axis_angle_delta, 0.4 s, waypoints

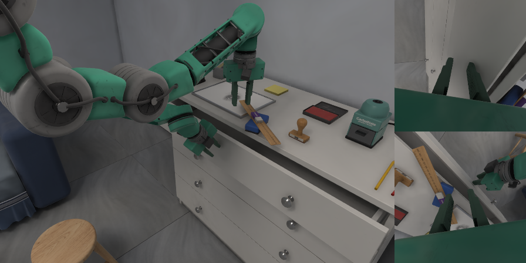R 563 -173 265, 0 0 -100, -87 49 0, 32. L 530 -96 57, 61 0 -79, 79 0 61, 31. Camera -22 -666 648, 53 65 -54, 77 -64 -1

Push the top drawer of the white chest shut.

right position: 0.3 0.0 0.1; rotation: 0.77 -0.63 -0.01 0.1
left position: 4.8 0.1 0.2; rotation: 0.04 -0.94 0.35 0.5; gripper: 3.3
